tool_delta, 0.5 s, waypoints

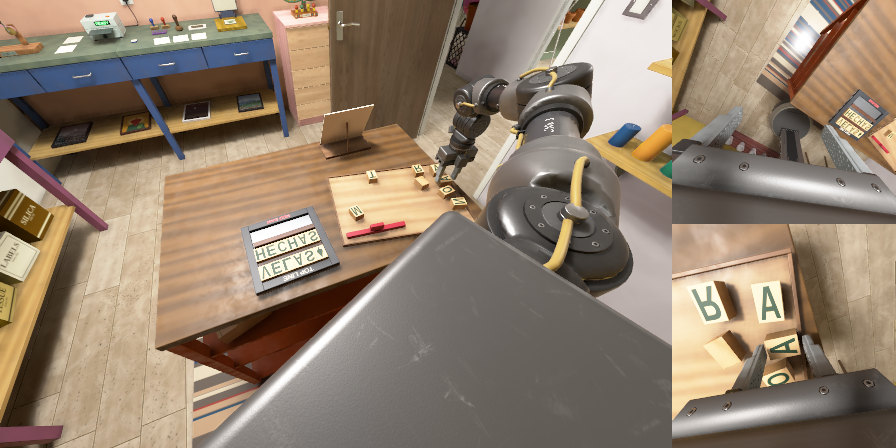R 381 590 663, 0 100 0, 97 0 23, 51. L -549 176 166, 0 100 1, 73 0 69, 110. Base. Head -43 53. Camera 1490, -1 79 61, 100 1 0

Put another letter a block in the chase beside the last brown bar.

R500500503500500500485 L500500500500499501500 B500500500
